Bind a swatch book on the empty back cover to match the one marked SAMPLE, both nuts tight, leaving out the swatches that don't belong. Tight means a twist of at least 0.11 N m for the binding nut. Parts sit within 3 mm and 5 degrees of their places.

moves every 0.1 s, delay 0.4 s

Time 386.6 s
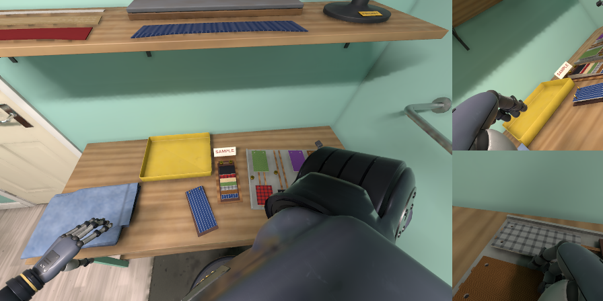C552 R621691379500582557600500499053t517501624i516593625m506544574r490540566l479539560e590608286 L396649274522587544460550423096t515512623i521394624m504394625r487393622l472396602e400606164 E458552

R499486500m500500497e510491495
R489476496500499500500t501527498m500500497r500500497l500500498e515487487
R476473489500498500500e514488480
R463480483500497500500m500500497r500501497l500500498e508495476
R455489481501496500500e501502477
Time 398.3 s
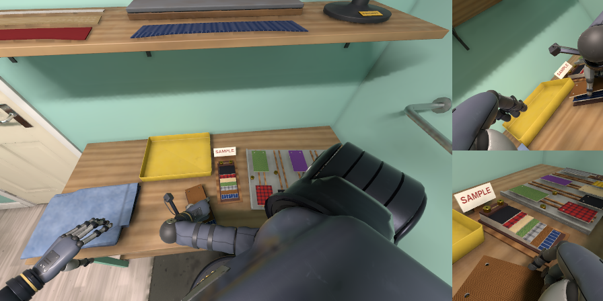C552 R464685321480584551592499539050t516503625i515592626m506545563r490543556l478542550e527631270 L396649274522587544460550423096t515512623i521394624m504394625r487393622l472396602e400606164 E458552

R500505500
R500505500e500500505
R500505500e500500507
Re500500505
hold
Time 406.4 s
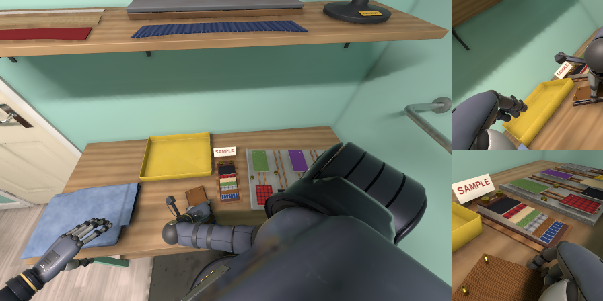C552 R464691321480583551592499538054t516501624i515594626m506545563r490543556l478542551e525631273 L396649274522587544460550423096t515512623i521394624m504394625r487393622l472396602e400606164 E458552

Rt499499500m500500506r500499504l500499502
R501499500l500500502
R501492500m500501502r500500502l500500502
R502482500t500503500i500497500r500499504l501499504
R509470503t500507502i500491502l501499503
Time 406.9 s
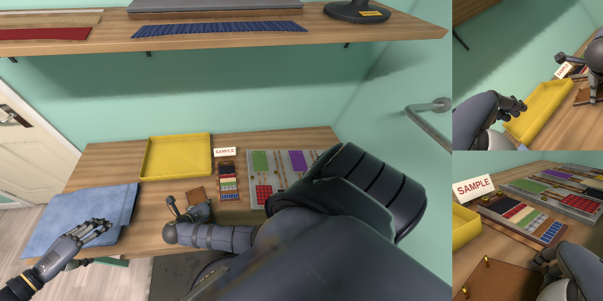C552 R464691321480583551592499538066t515492624i515602625m506543570r490542560l478540554e525631273 L396649274522587544460550423096t515512623i521394624m504394625r487393622l472396602e400606164 E458552

R519462507500501500500t500502500i500498500
R533466511500502500500i500501500e534500507
R545476515500503500500e542498509
R552486517501504500500e546495507
R554493517501504500500e544494496
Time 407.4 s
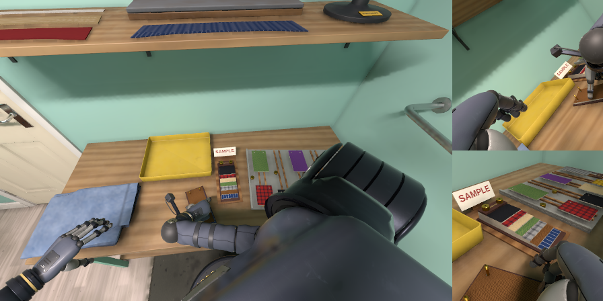C552 R466684321480584551592499538061t515495625i515598626m506544574r490540565l479539559e529631272 L396649274522587544460550423096t515512623i521394624m504394625r487393622l472396602e400606164 E458552

R554498517501504500500e539493481
R554500517500504500500e536491476
R554500517501503500500e532489476
R555500518501503499500e533487484
R555500518501503499500e535485494
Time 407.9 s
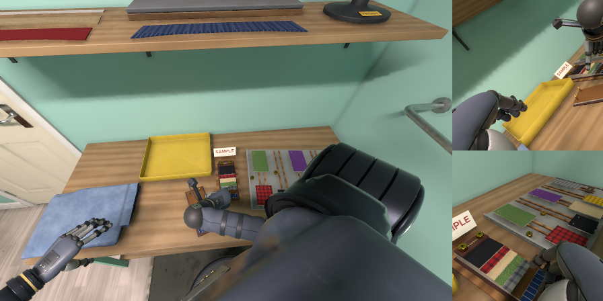C552 R489672329482583552594500533062t515494624i515599625m506544574r490540566l479539559e550630274 L395649274522587544460550423096t515512623i521394624m504394625r487393622l472396602e400606164 E458552

R555501518501504500500e537482500
R555502517500504500500e535481501
R554502517500504500500e532480501
R553503517501504500500e530480501
R554504517501504500500e528480502
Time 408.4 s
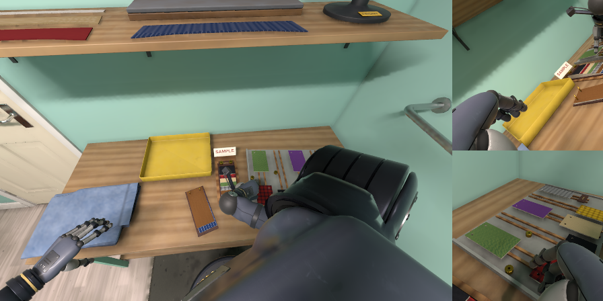C552 R518672338485583553596499528062t515494624i515599625m506544574r490540566l479539559e569623265 L396649274522587544460550423096t515512623i521394624m504394625r487393622l472396602e400606164 E458552

R554505517500504500500e525480502
R554505517500503500500e517484495
R554505517500503500500e511488491
R554505516500504500500e512489496
R554504516500504499500e509492497
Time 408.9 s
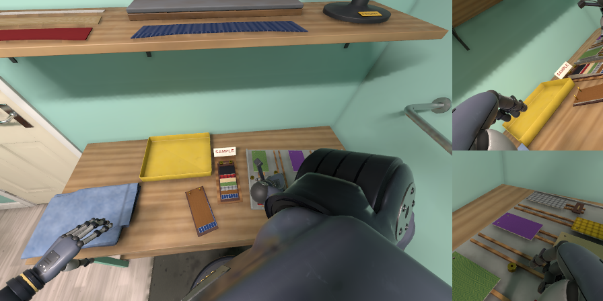C552 R547674348488583555598500521062t515494624i515599625m506544574r490540566l479539559e586613266 L396649274522587544460550423096t515512623i521394624m504394625r487393622l472396602e400606164 E458552

R554504517500504499500e505495497
R554505517501503500500e506493502
R554505517501503500500e509490509
R554504517500504500500e510490513
R554504517500504500500e508492516
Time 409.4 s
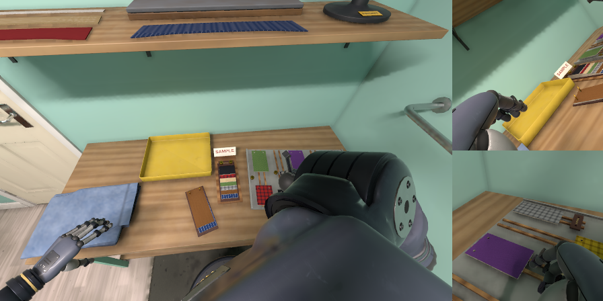C552 R576677357492583556599500515062t515494624i515599625m506544574r490540566l479539559e593606264 L396649274522587544460550423096t515512623i521394624m504394625r487393622l472396602e400606164 E458552

R554504517500504500500e507492518
R554504517500504499500e506493521
R553504517500503499500e504494523
R553504517500503500500e501495526
R553504516500504500500e499496529
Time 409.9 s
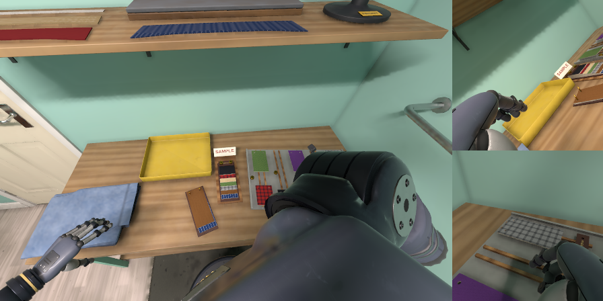C552 R605679366495582557600500509062t515494624i515599625m506544574r490540566l479539559e598601269 L396649274522587544460550423096t515512623i521394624m504394625r487393622l472396602e400606164 E458552

R549505516500504500500e496498532
R538503512e494500527
R525501508500502499500e494500520
R512501503
hold
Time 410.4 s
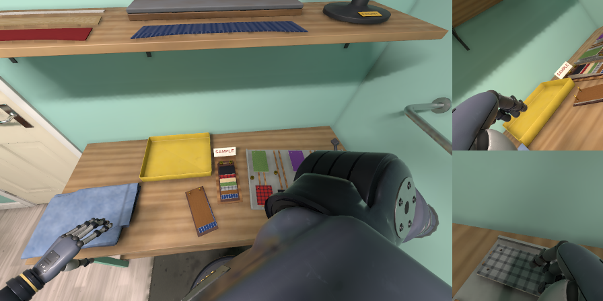C552 R634682375498582557600500503062t515494624i515599625m506544574r490540566l479539559e599598282 L395649274522587544460550423096t515512623i521394624m504394625r487393622l472396602e400606164 E458552

R500500499500500500500
hold
hold
hold
hold
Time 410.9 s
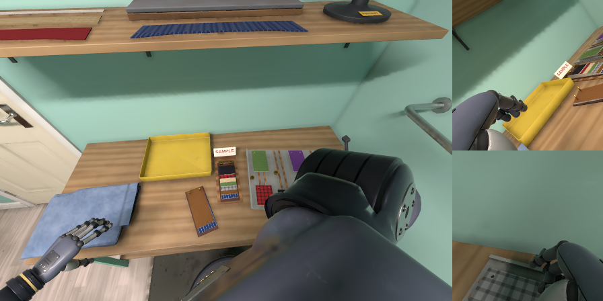C552 R646683379500582557600500500062t515494624i515599625m506544574r490540566l479539559e597598291 L396649274522587544460550423096t515512623i521394624m504394625r487393622l472396602e400606164 E458552

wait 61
R501504501
R501509502500501500500
R501515502
R501518501500501500500
R501516501
R500511500
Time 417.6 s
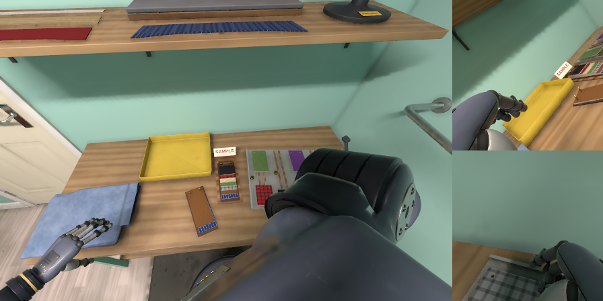C552 R646683379500582557600500500062t515494624i515599625m506544574r490540566l479539559e597599291 L396649274522587544460550423096t515512623i521394624m504394625r487393622l472396602e400606164 E458552

R499506500
hold
hold
Rt499505500i500496500
Rt499512500i500488500
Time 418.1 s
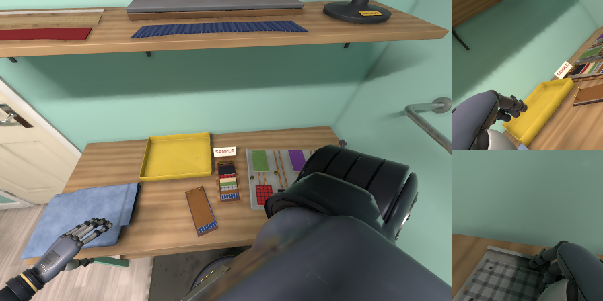C552 R647691380500582558600500499062t515494624i515599625m506544574r490540566l479539559e589604298 L396649274522587544460550423096t515512623i521394624m504394625r487393622l472396602e400606163 E458552

Rt499511502i500490502m500500499r500500499
Rt499521501i500479501m500500497r500500497l500500498
R501501500t500528499i501472499l501500497
R501494500m500500497r500500497
R498485499t500527498m500500497r500500497l501501497
R488478495500499500500m500500497r500500497
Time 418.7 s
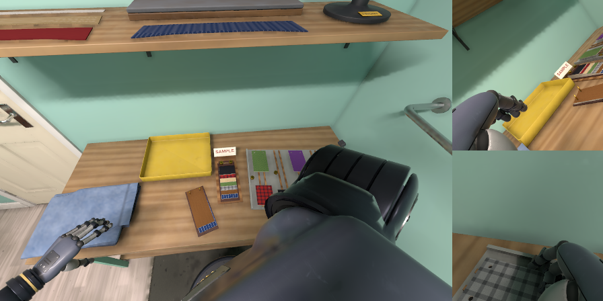C552 R647691380501582558600500499053t517501625i516593626m506544574r490540566l479539559e589604299 L396649274522587544460550423096t515512623i521394624m504394625r487393622l472396602e400606164 E458552

R476475490m500500497r500500497l500500498e525483465
R463480486500498500500m500500497r500500497l500500498e519487465
R452489483500497500500e510495466
R447495481500496500500m500500497r500501498l500501498e503502467
R446496481501496501500e497508468
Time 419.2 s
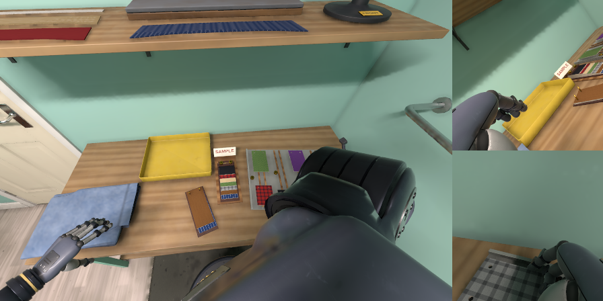C552 R645686379500582557600500499050t516502625i515591626m506544569r490540561l479540555e594601291 L395649274522587544460549423096t515512623i521394624m504394625r487393622l472396602e400606163 E458552

R446496481501496501500e489515467
R446496481500496500500m500501498r499501499l500501499e486516470
R446496481500496500500e487513475
R446496481500496500500e489510479
R446496481500496500500r500502499e488509482
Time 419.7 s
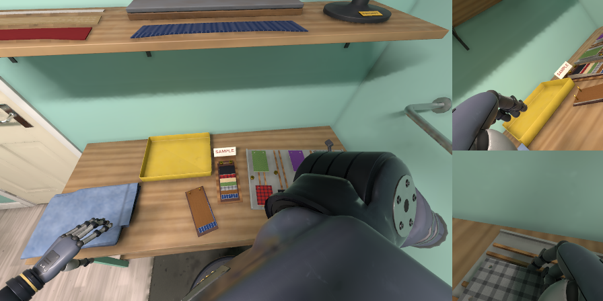C552 R620680370498582557600500504050t516502625i515591626m506544564r490540558l479540552e599599273 L396649274522587544460549423096t515512623i521394624m504394625r487393622l472396602e400606164 E458552

R446496481500496501500e487510484
R447497481501496501500e486511486
R447497481501497500500e484512487
R447496481500497500500e482513489
R446496481500496500500e481513490
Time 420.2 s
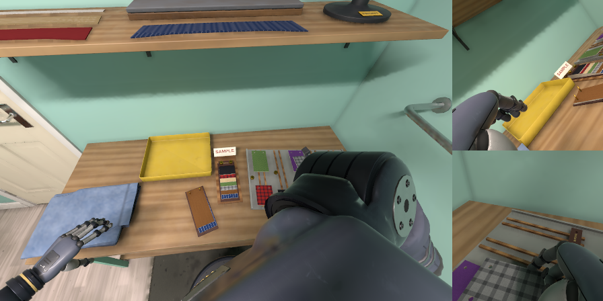C552 R592677360494582557599499511051t516502625i515591626m506545562r490542556l478541551e593606260 L396649274522587544460550423096t515512623i521394624m504394625r487393622l472396602e400606164 E458552

R447496481500496500500e480513491
R447496481500496501500e478513492
R447496481500496501500e480513496
R447496481500496500500e481512500
R447497481500496500500e482512506
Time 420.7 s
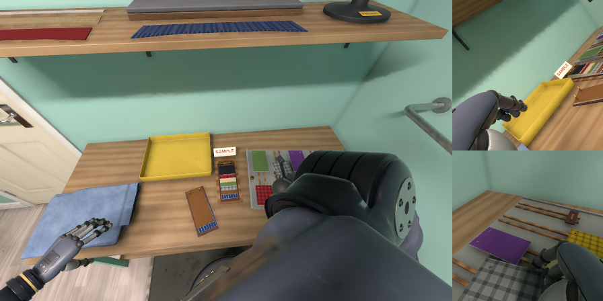C552 R563675349491582557599499517051t516502625i515591626m506545562r490543556l478541551e584612254 L396649274522587544460550423096t515512623i521394624m504394625r487393622l472396602e400606164 E458552

R446498481500496501500e485512514
R447499481500497500500e481513514
R447499481500497500500e472514506
R446500480500496500500e466514499
R446500480500496500500e464513497
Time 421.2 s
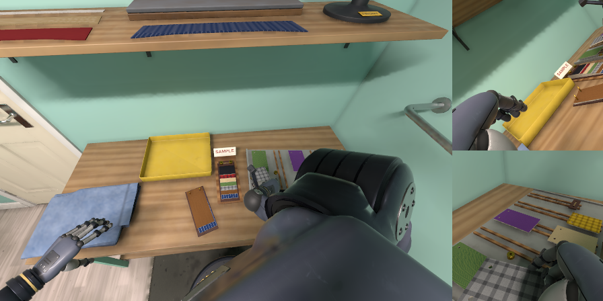C552 R534673339486582556597500524051t516502625i515591626m506545562r490543556l478541551e573619252 L396649274522587544460550423096t515512623i521394624m504394625r487393622l472396602e400606164 E458552

R447500481500496500500e463511497
R447501481499496501500e462509498
R447505481499496501500e461507499
R448510481500496500500e464507509
R450516481500497500500e468507522
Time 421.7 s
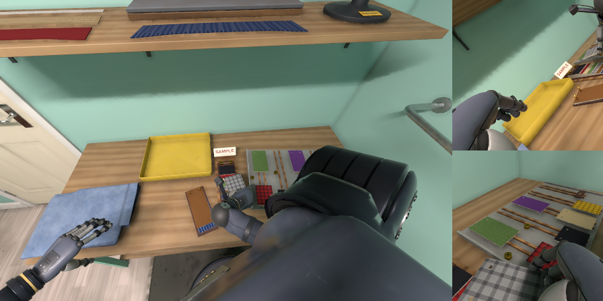C552 R506672328483582555595499530051t516502625i515591626m506545562r490543556l478541551e558626255 L396649274522587544460550423096t515512623i521394624m504394625r487393622l472396602e400606164 E458552

R453520483500497501500e469506530
R464519487e473503527
R477516492499498500500e481501520
R488510496e490500512
Rt502527498
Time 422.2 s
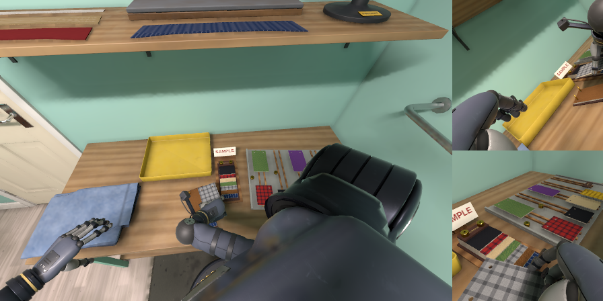C552 R478676318480582554593499536051t516502625i515591626m506545562r490543556l478541551e539630259 L396649274522587544460550423096t515512623i521394624m504394625r487393622l472396602e400606164 E458552

R500500499
hold
hold
hold
hold
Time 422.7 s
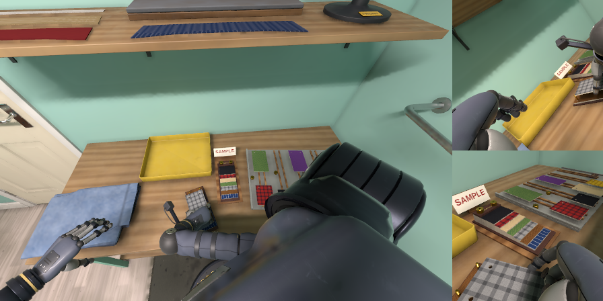C552 R466683314478582553592500538051t516502625i515591626m506545562r490543556l478541551e530631268 L396649274522587544460550423096t515512623i521394624m504394625r487393622l472396602e400606164 E458552

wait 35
Rt500527499
hold
hold
hold
hold
hold
